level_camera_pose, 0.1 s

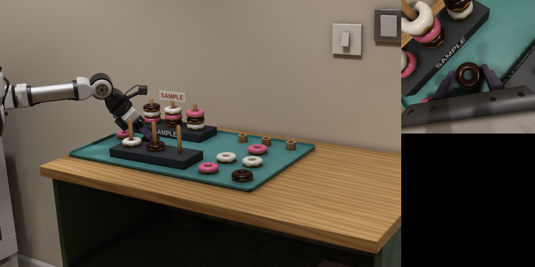R -182 602 1943, 58 79 21, 34 0 -94, 59. Camera 624, -1 29 96, 100 5 0
R455651736558579521534500406059

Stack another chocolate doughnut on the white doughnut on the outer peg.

R455651736558579521534500406053
